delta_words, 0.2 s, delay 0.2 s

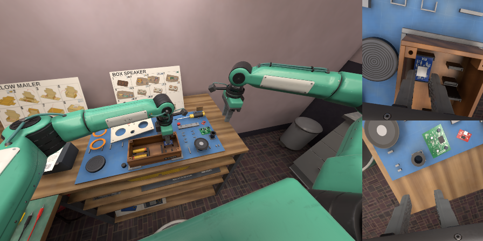R 214 408 449, -1 100 0, -2 0 100, 34. L -70 507 391, 0 100 -1, 24 -1 -97, 22. Base. Camera 577, 0 70 72, 100 0 0

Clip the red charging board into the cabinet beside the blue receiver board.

R left 26 down 43 away 41 cw 43 L left 49 up 46 near 13 tipaway 0 B500500500
